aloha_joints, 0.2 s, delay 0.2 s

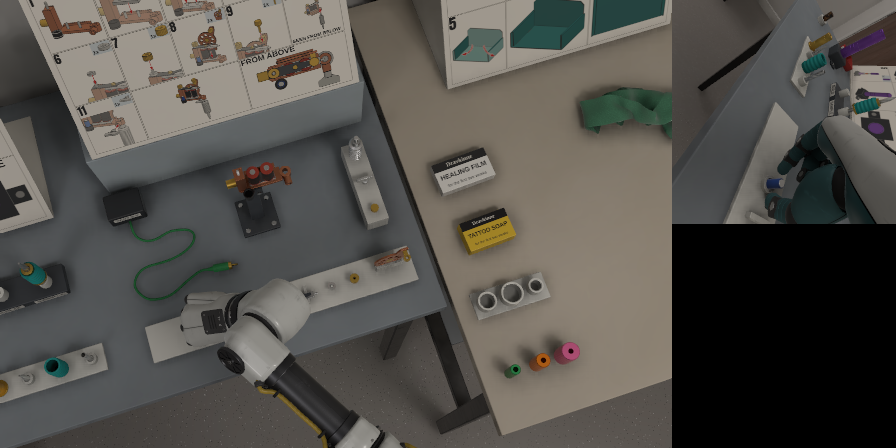R joints 10 12 88 35 -64 -64, 500 -263 29, 25 -18 -95, 59 81 0, 11, tips 15 29 124, 15 66 125, 7 44 74, -10 40 66, -21 39 60. Torso joints 451. Base. Camera 200 -209 1327, 19 -22 -96, -75 -66 0
[0.169, 0.218, 1.543, 0.610, -1.115, -1.116, 0.11, 0.015, 0.029, 0.124, 0.015, 0.066, 0.125, 0.007, 0.044, 0.074, -0.010, 0.040, 0.066, -0.021, 0.039, 0.060, 0.451, 0.000, 0.000, 0.000]

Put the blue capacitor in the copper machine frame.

[0.168, 0.217, 1.545, 0.608, -1.115, -1.115, 0.04, 0.015, 0.033, 0.124, 0.015, 0.060, 0.125, 0.007, 0.044, 0.074, -0.010, 0.040, 0.065, -0.021, 0.039, 0.060, 0.451, 0.000, 0.000, 0.000]
